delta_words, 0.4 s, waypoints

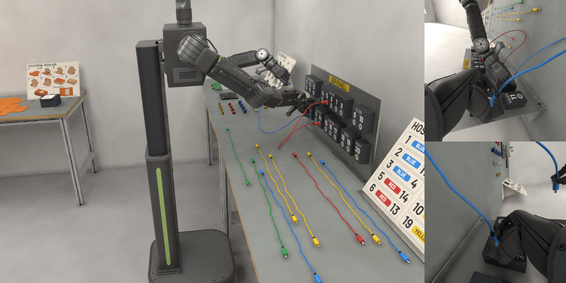R 450 595 1728, 65 75 14, -14 -7 99, 3, tips 18 27 91, 15 48 92, 6 38 53, -8 36 47, -19 35 42. L 365 466 1846, 63 78 1, -9 7 99, 3, tips 14 -27 90, 16 -47 92, 6 -38 54, -8 -35 48, -18 -35 44. Base. Camera 687, -2 38 92, 100 5 0

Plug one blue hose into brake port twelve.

R right 1 down 2 near 1 tipaway 0 close 3t500522486i505481485m500500501r500500500l500500500 L left 47 up 6 near 4 tipaway 0 close 3t501495498i501504498m500500499r500500500l500500499 B500500500
